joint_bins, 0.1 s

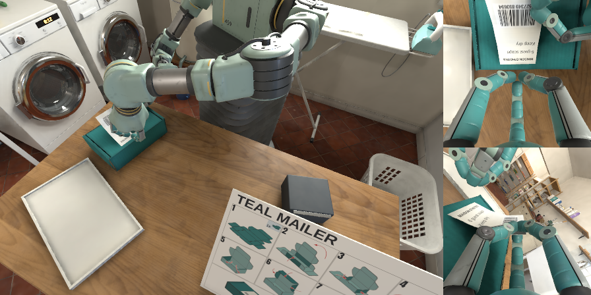R joints 30 23 -59 115 122 62 -62, 581 -32 952, 96 26 6, 21 -88 42, 0, tips 0 -5 146, 5 3 146, -6 4 146. L joints 101 25 -109 78 -86 72 -115, 595 75 945, 5 -34 -94, -78 -60 17, 6, tips 0 11 147, 9 -5 147, -9 -5 146. Torso joints 341. Base. Camera 693 550 1466, -42 -41 -81, -74 67 5

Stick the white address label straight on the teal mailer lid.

131 129 124 129 129 133 113 59 128 128 128 128 128 128 128 128 128 128 128 128 128 128 127 129 11 128 128 128 128 128 128 128 128 128 128 128 128 128
